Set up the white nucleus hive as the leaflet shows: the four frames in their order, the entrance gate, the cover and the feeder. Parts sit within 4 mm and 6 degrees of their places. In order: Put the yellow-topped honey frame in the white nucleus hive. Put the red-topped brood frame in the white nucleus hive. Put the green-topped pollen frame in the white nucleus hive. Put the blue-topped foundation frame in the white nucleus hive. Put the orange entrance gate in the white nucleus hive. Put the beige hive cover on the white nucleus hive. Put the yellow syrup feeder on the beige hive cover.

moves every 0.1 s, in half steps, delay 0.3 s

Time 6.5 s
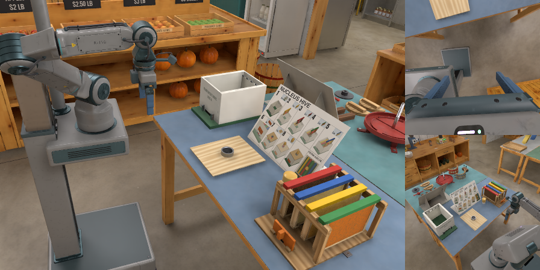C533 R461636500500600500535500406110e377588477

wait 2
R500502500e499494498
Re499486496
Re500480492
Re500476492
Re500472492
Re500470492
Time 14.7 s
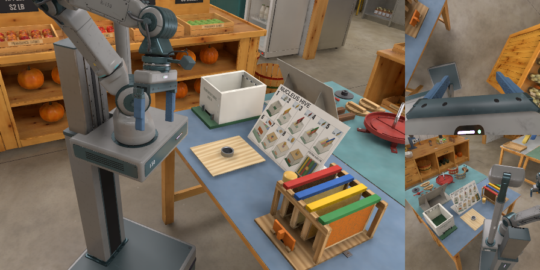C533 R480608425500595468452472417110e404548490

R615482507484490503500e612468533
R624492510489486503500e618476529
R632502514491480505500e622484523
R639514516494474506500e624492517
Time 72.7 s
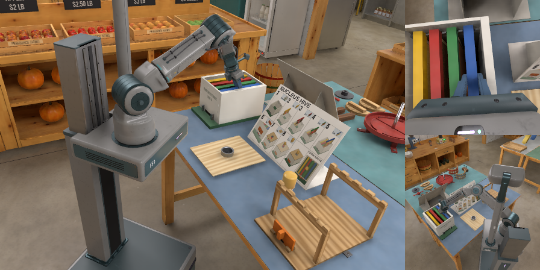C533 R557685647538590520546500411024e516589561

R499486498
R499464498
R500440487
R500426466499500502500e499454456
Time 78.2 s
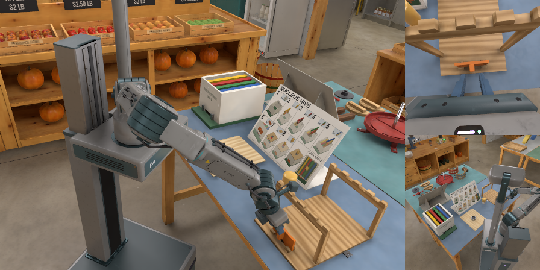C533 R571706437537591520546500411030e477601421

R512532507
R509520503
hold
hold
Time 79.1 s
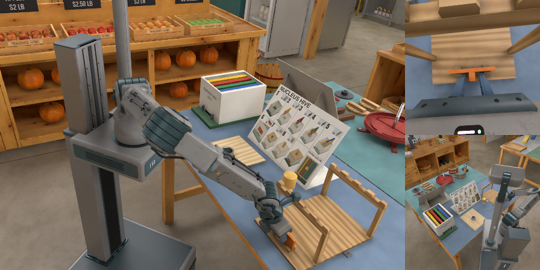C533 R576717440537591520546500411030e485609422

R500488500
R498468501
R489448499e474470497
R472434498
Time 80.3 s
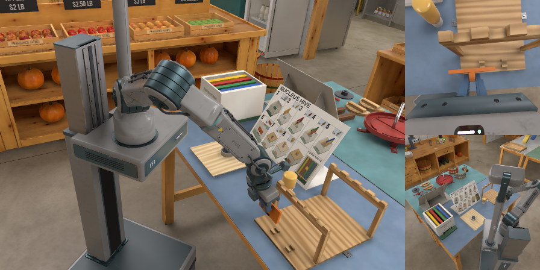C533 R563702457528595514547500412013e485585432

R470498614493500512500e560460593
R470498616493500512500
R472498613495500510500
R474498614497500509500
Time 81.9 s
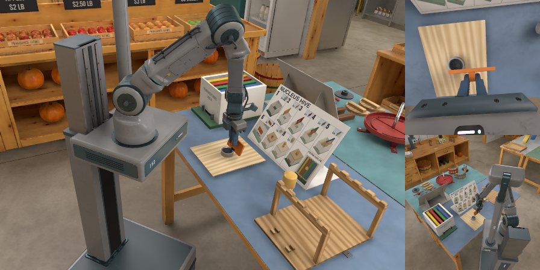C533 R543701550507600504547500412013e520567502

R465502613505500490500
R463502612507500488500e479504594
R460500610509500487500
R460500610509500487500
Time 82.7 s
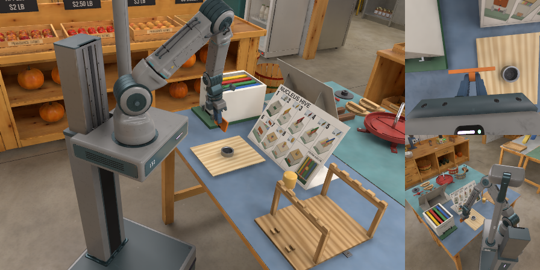C533 R528701595520597511547500411013e515569540

R460500602510500484500
R465502598507500488500
R472504592503500491500
R476504585505500494500
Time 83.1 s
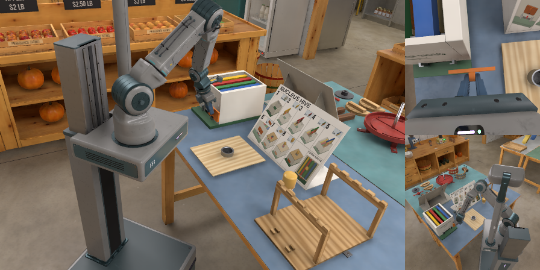C533 R520702617531593517547501412013e507573557

R480502573
R488502556
R494500535
R496502516
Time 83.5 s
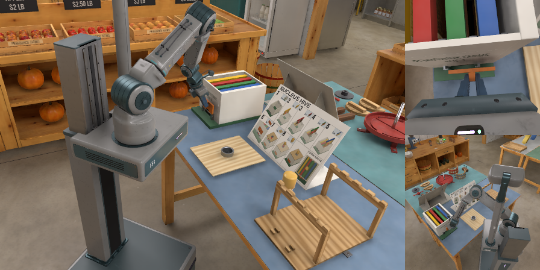C533 R514703635537591520546501411013e502580569

hold
R498500501
hold
hold
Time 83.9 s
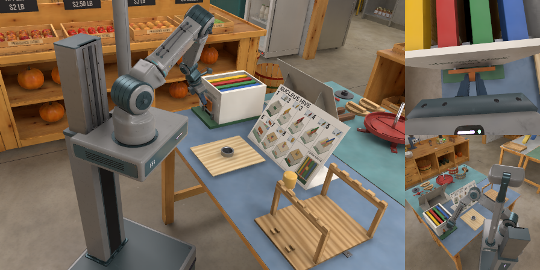C533 R513703642537591520546501411013e501583572

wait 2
R502500501
R505502503
R507506504
R509508503498498501500
R507508504
R505508503
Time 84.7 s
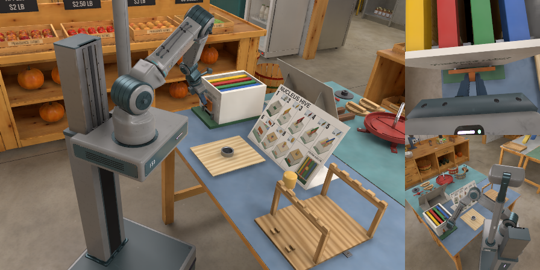C533 R513703642537591520547501412013e501584573

R503510503
R502510501
R502512499
R502512499
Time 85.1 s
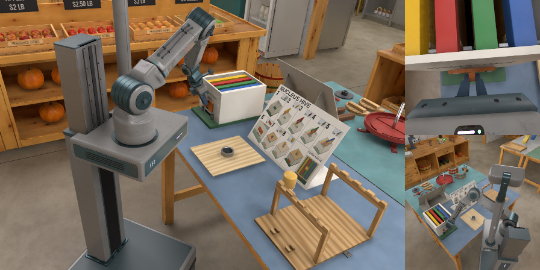C533 R514705643536591520547500412013e502586573

R500512500
R500512500e505512503
R500512500e505512503
R500512500e503510503
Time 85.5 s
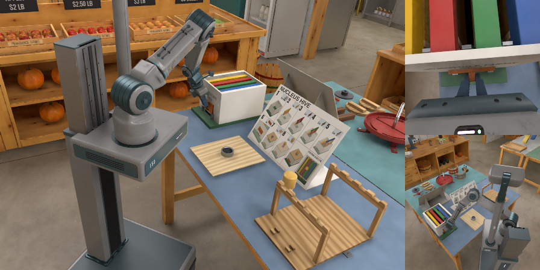C533 R515708643536591520547500412013e503588574

R499510498e501508504
R499512498
R499512498
R500512500
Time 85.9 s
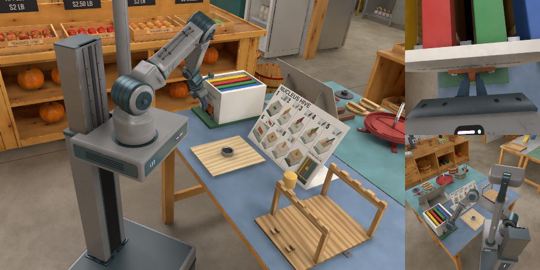C533 R515710643536591520547500412013e503590575

R500512500
R500512500
R500512500
R500508500
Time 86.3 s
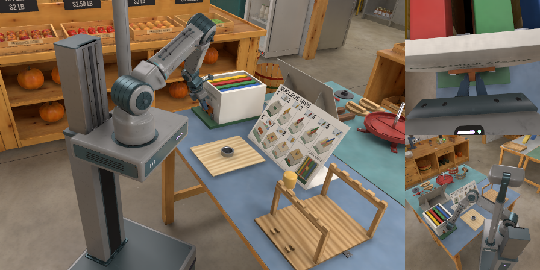C533 R515713643536591520547500412013e503592576

R500504500
hold
hold
R500502500500500500540
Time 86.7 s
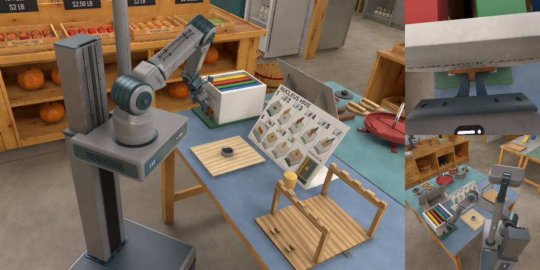C533 R515715643536591520547500412013e504593577

R500502500500500500540
R500502500500500500540
R500498500500500500529
R500498500
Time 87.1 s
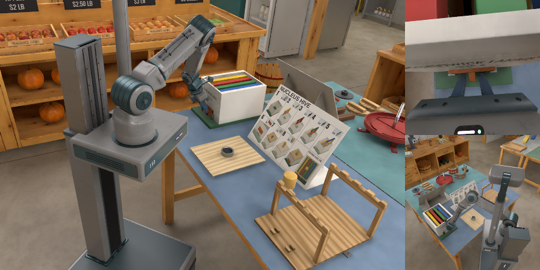C533 R515715643536591520547500412045e503593577

R503500497
R498492494
R491472492
R483452484
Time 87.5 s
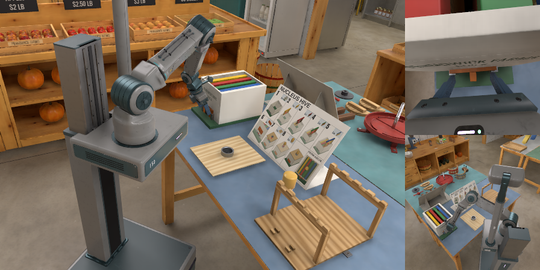C533 R514715643536591520548500412082e503593577

R474438477
R478440456499502502500
R493450429497504505500
R513468404496508507500
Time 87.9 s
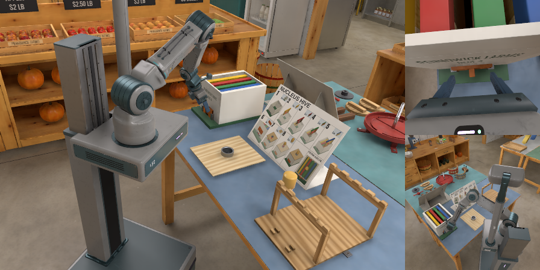C533 R512709641536591520547500412082e502589575

R528488393497508509500
R536502391497508509500
R540508390497508509500
R540508390495510510500
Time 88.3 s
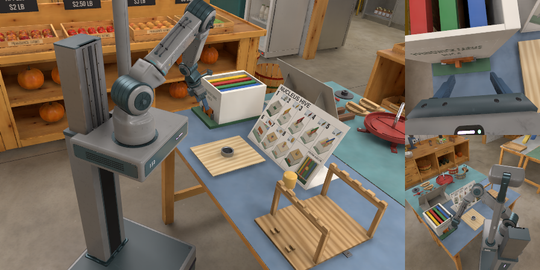C533 R512700626534592517544501410082e502576566

R540508392495510510500
R540508392495508510500
R540508392497508509500
R540506392497508509500
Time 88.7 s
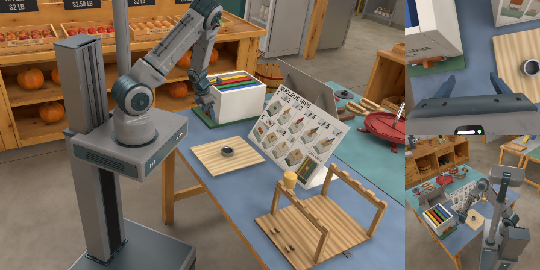C533 R520701604528595513539501408082e507570554

R540508392497508509500
R539508394494508508500
R536508397494508508500
R530504413496506507500
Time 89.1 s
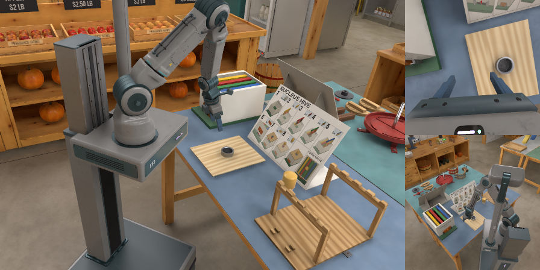C533 R528703582523597509534501406082e511566541

R524504434497506505500
R515502460499504502500
R505502482
hold
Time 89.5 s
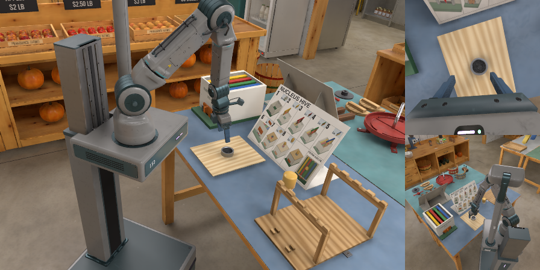C533 R535704563518598506529500404082e514565530

R499500498
hold
hold
hold
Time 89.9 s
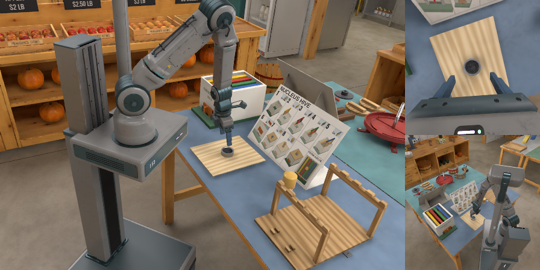C533 R536704560517598505528500404082e515564527

hold
R505520503
R507542504
R510560505
R512564505
R509558503
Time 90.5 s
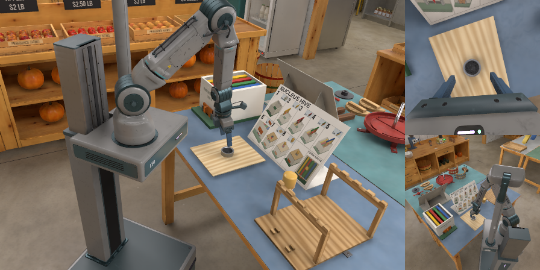C533 R537707560517598505528500404082e516565528

R509546501
R507536502
R506530500
R502518501
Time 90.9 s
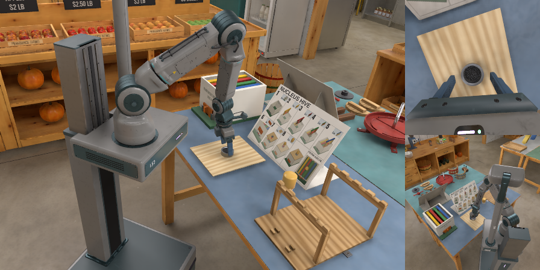C533 R539719561517598505528500404082e525577529

hold
hold
R500500500
hold
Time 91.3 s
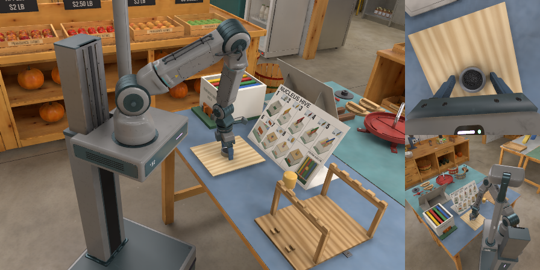C533 R540724561517598505528500404082e529583528

R500500500500500500460
R500500500500500500460
R500500500500500500460
R500500500500500500460
R500500500500500500490
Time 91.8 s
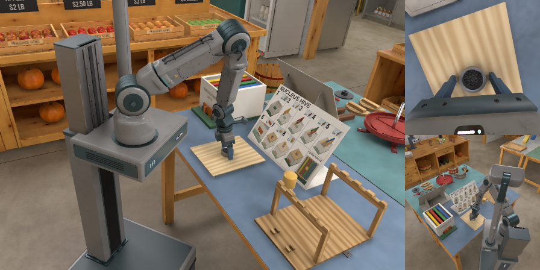C533 R540724561517598505528500404062e529584528

R500500500500500500490
R501488502500500500490
R499470504
R500442513
R501416523
R504398532
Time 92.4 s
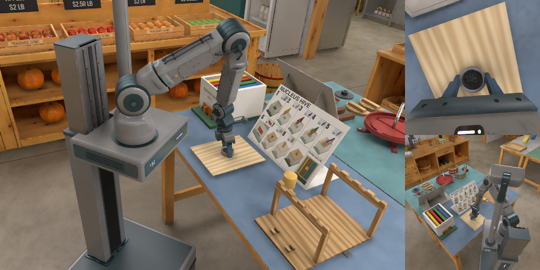C533 R540723561517598505528500404056e529583528

R503392537
R503390539
R504390541501500502500
R504392547
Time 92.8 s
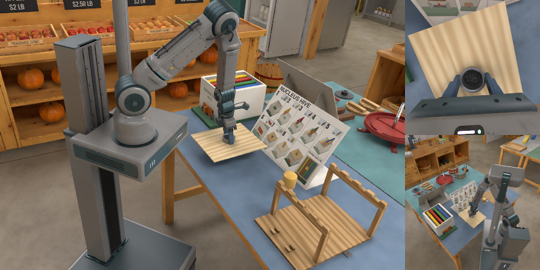C533 R540706566517598505528500404056e519570531

R504398555
R506408569
R510420581e494496508
R510436593
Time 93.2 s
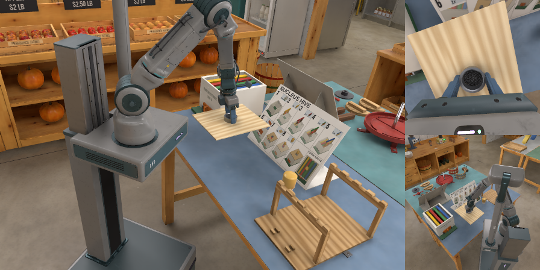C533 R541684575517598505527500404056e511559522

R512452601
R510468610
R512484614
R512498614
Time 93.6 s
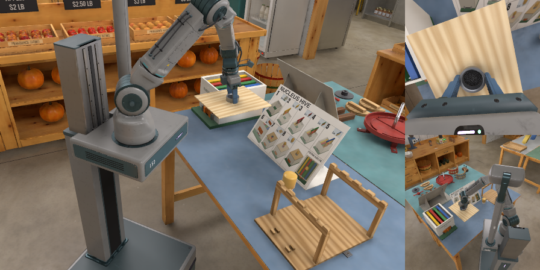C533 R543670592517599504527500404056e509557523

R514506613e524560578
R512508614e520566580
R512510614e513570584
R511510612e503572587
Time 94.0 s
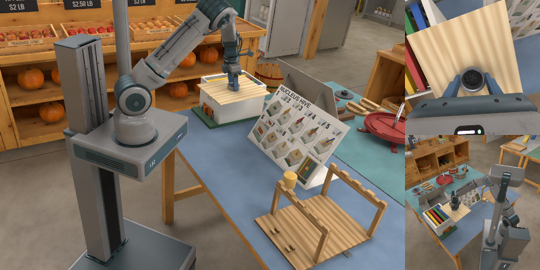C533 R545667615517599504527500404056e512565536

R511510612e496578591
R510510610
R512510607
R510508589
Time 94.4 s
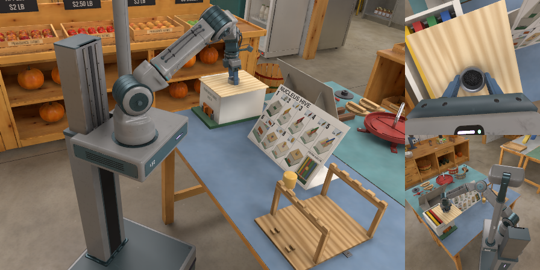C533 R548670638517599504527500404056e515579553

R507506565
R505500536
R503498516
hold
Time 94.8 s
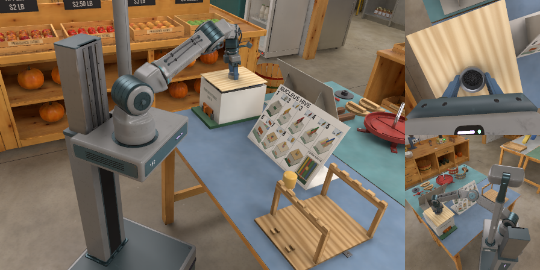C533 R549672658517599504527500404056e511597572

hold
hold
hold
hold
hold
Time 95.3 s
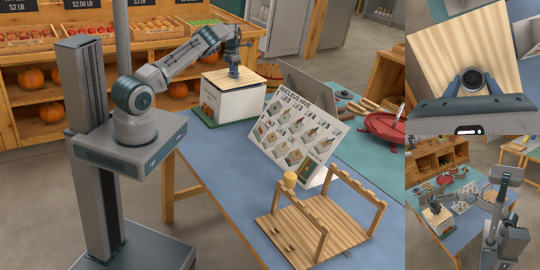C533 R550672661517598505527500404056e509603577

R500498500498500501500
R502504499499502502500
R502508499499504502500
R501510498499504502500
R499508498
R498510499
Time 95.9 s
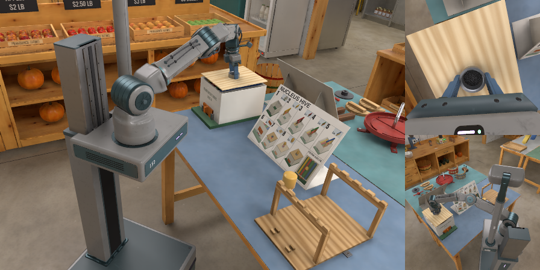C533 R550673661516599504527499404056e508604577

R498510499
R499510498
R500508500
R500504500
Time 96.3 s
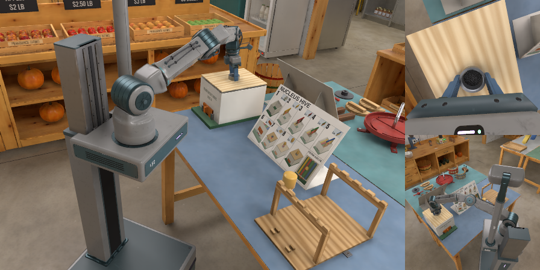C533 R550676661516599503525499403056e508606578

hold
hold
R500498500500500500500
hold
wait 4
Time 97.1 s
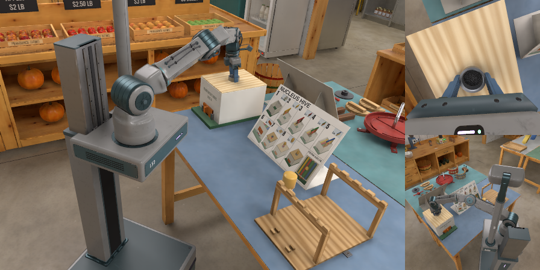C533 R550677661515599504525500403056e509607578

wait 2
R500500500500500500526
hold
R499500498
hold
R499494498
R498476501
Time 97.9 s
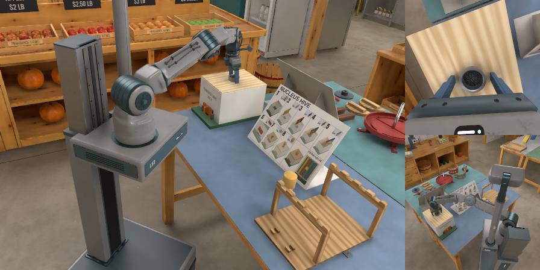C533 R550677661515599504525500403082e509607578

R500456494500498500500
R505440475
R514440450499496498500
R522462420501494496500
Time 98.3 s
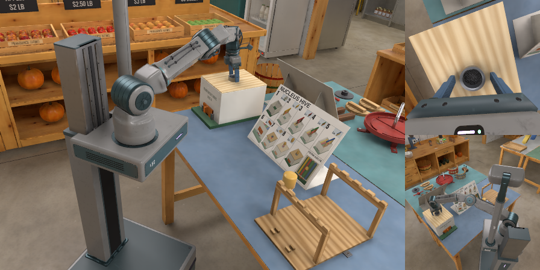C533 R550674661515599504525500403082e508606578

R525490398503494495500
R526504387503494497500
R527506389503492497500e529436401
R528506391501492496500e521446406
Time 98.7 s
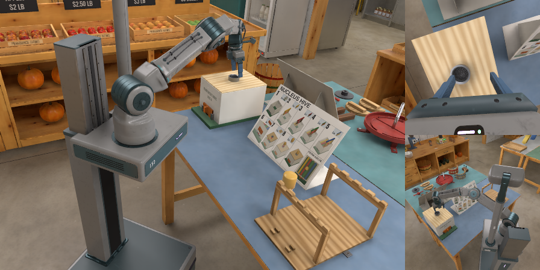C533 R553665650517598504529499404082e512593569

R527506389501492496500
R527504389501494496500
R527504389503494497500
R528506391503492497500
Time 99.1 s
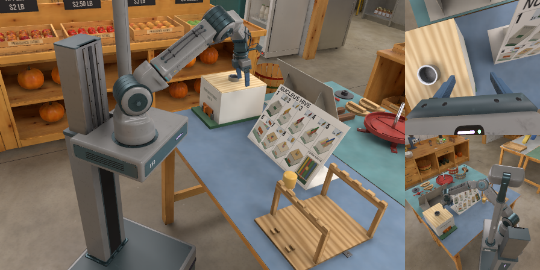C533 R559667627520598507533500406082e518578548

R529506391501492496500
R527506389501494496500
R528504391503494495500e494476420
R529506389503492495500
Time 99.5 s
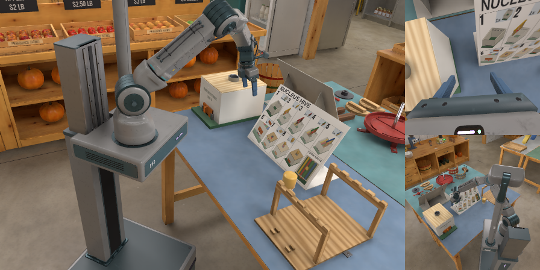C533 R565668605522597511538501408082e518569531

R529506389501492496500
R528510391501492496500
R528510391503494495500
R527516389503494497500
